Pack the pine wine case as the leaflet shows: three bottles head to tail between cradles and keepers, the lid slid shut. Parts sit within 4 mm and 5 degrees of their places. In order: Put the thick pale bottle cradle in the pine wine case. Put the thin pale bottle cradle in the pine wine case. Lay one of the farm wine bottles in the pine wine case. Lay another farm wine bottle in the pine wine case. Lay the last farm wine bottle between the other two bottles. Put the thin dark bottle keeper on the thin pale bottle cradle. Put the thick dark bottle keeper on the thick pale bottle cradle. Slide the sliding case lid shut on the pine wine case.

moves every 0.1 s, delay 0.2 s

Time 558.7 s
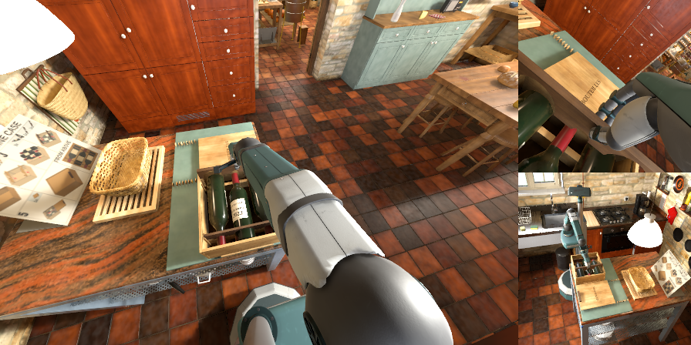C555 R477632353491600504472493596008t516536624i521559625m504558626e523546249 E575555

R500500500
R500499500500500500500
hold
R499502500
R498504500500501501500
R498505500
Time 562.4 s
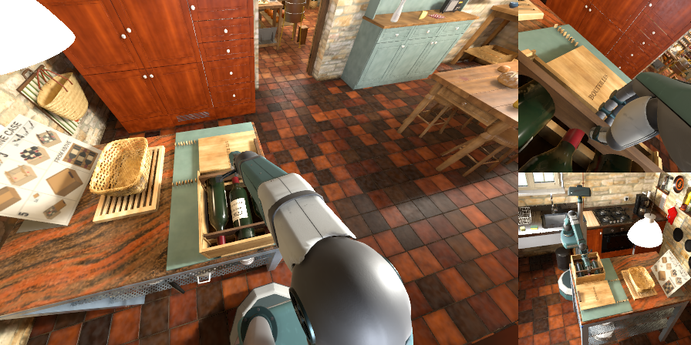C555 R476644354490599505473493596008t515536624i521559625m504558626e521550254 E575555

R500514500
R500510500
R500505499
R500501499501500500500
hold
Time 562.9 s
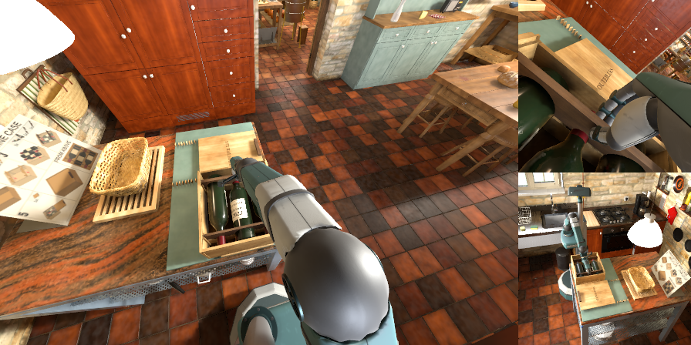C555 R476651353490599504473494596008t515536624i521559625m504558626e520552256 E575555

R500499500500500500500
hold
hold
R500501500
R500502500
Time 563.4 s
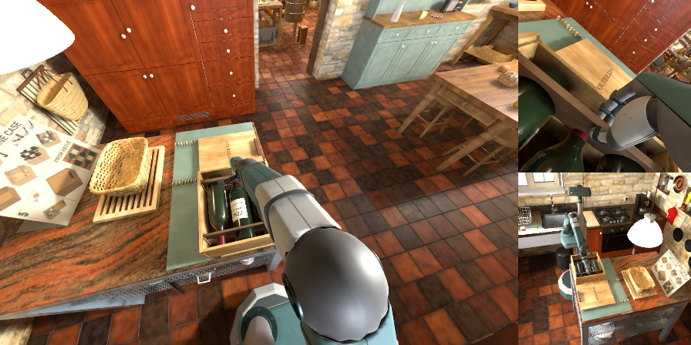C555 R476651354490599504473493596008t515536624i521559625m504558626e520552256 E575555

hold
R500501499
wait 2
Rt502514495i500492497m500494497
Rt501505499i500497499m500498499
Rt500499500i500501500m500501500
Rt500497500i500503500m500503500
Rt500495500i500505500m500505500
Rt499494500i500506500m500506500
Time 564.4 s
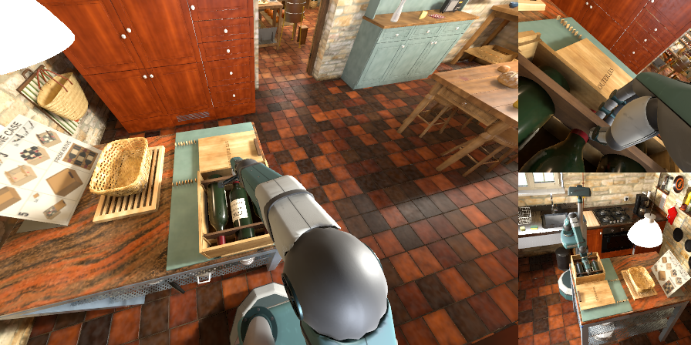C555 R476651354490599504473493596010t516535625i522560625m504560626e520552256 E575555

Rm500504500
Rt500498500i499500501m501501500
hold
Ri500498500
hold
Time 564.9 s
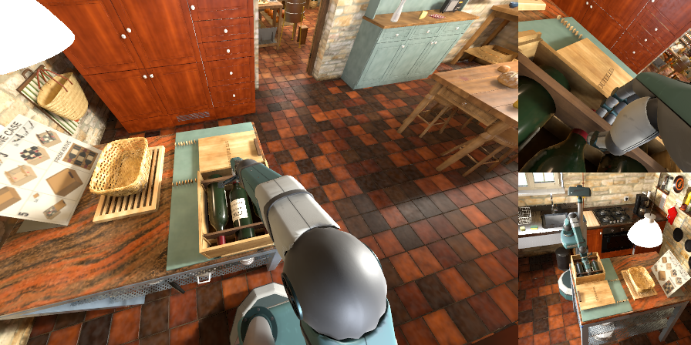C555 R476651353490599504473493596022t515529625i521566626m504565626e520552256 E575555

hold
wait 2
R500493500
R500485500
R500476500
R501468499
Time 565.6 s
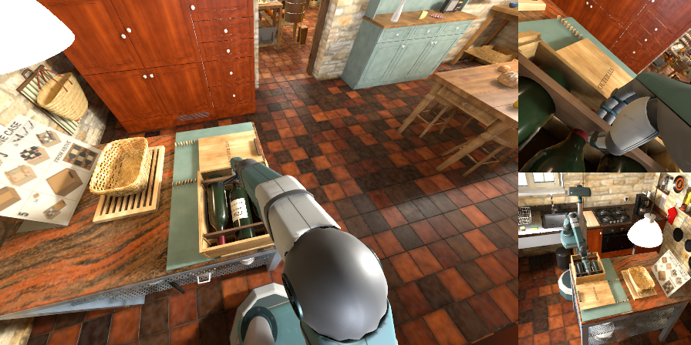C555 R476649353490599504473493596020t515529625i521564625m505565626e521551255 E575555

R506461497502500501500
R513459493506501501500
R524469486510502502500
R533481481514502503500
R537488479516503503500
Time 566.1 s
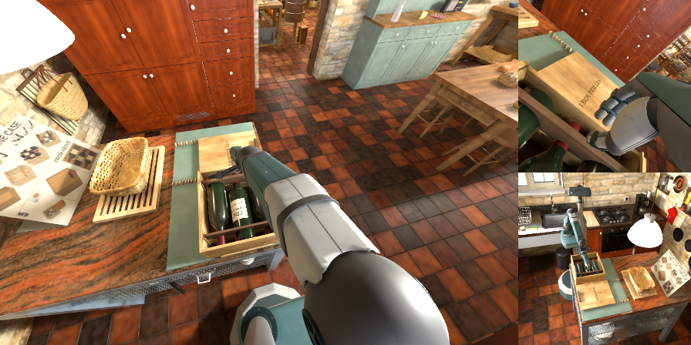C555 R480630352488599511474486596020t515529625i521564625m505565626e527541244 E575555

R538491479516503502500
R538491480516504501500
R537491481516504501500
R537492481516505501500
R536492481515505500500
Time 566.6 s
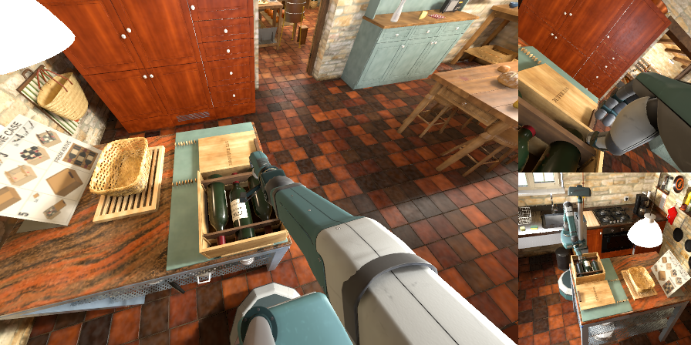C555 R500623342485590541482457588020t515529625i521564625m505565626e535533228 E575555

R532493483514505499500
R528494486512504499500
R521496491509504500500
R514498494506503500500
R507499497
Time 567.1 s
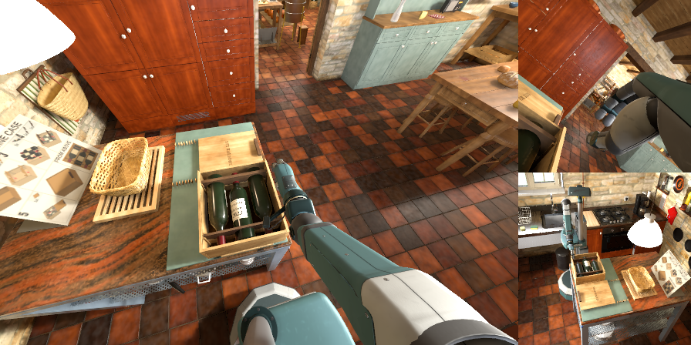C555 R517619333489576564489435575020t515529625i521564625m505565626e539531222 E575555

R503499499
R501500500
hold
hold
hold
B500500495
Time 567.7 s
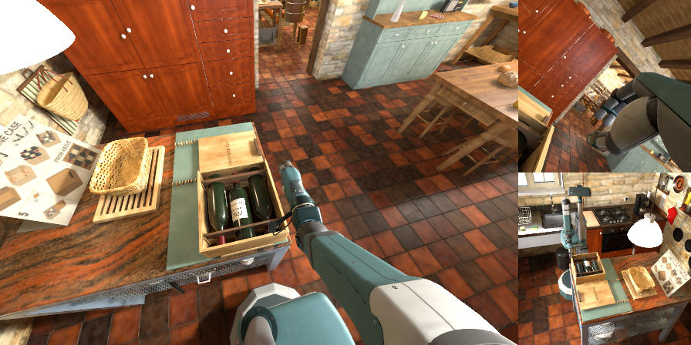C555 R520618332490573567490432573020t515529625i521564625m505565626e539531221 E575555

B500500481
R501500500 B500500467
B500500462
B500500471
B501500488
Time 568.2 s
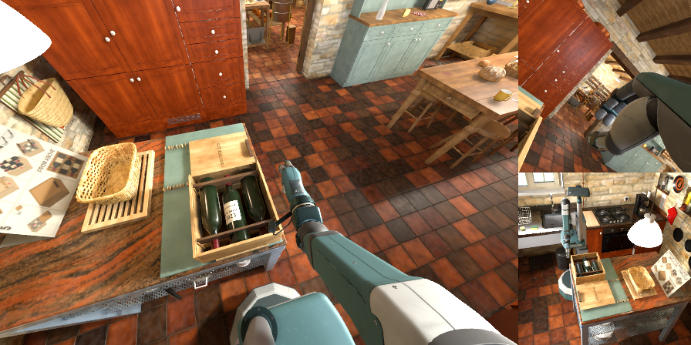C555 R520618333491573567490432573020t515529625i521564625m505565626e539531221 E575555

B505500503
B512500511
R501500500 B519500517
B526501523
B534501529
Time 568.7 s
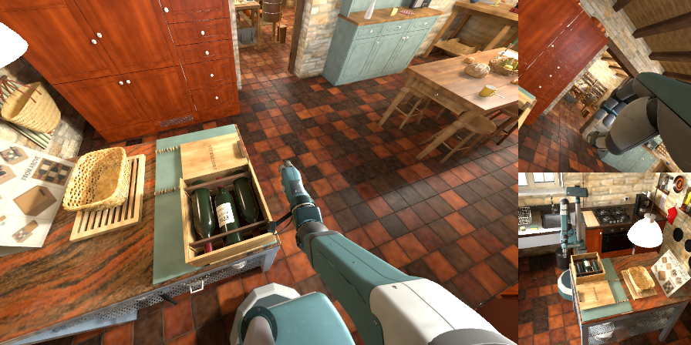C555 R520618333491573567490432573020t515529625i521564625m505565626e540531222 E575555

B540501532
R501500500 B546502538
R500500500 B551502544
B556502547
B561503551
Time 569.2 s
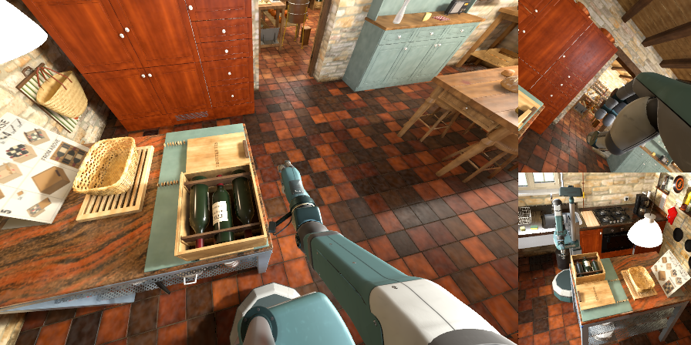C555 R520618333490573567490432573020t515529625i521564625m505565626e540531222 E575555

B564503554
B566503555
R499500500 B568504558
B570504560
B571504558
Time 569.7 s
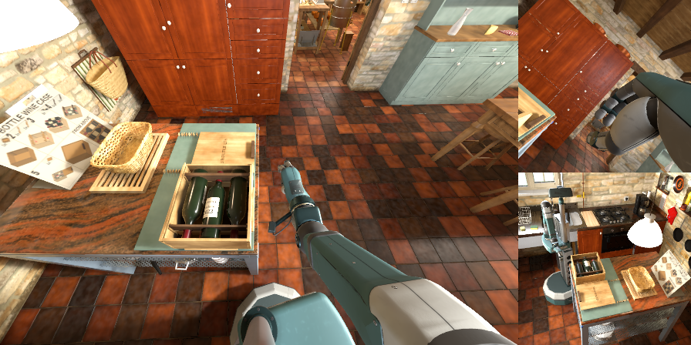C555 R520618333490573567490432573020t515529625i521564625m505565626e539531222 E575555

B571504559
B569504558
B567504556
B564504553
B561503550
